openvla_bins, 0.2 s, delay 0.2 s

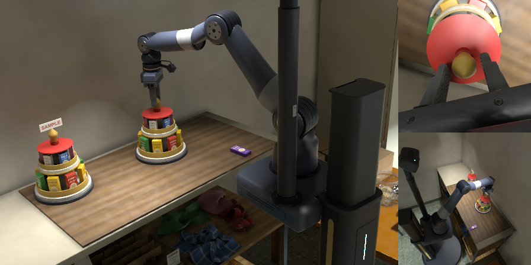R -164 -121 1857, 7 91 42, -18 42 -89, 44. Base. Camera 890, -6 -91 -42

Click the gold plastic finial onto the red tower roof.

140 107 117 128 128 128 103 128 128 128
